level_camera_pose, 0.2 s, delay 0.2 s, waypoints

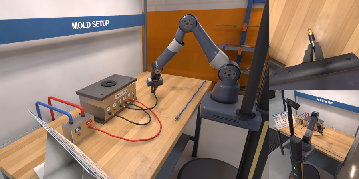R 129 548 1264, -5 92 38, 99 -1 17, 9. Base. Camera 588, -1 39 92, 100 3 0
R532637566495592538599499517009 B500500500

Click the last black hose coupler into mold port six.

R531634564494592538598499518000
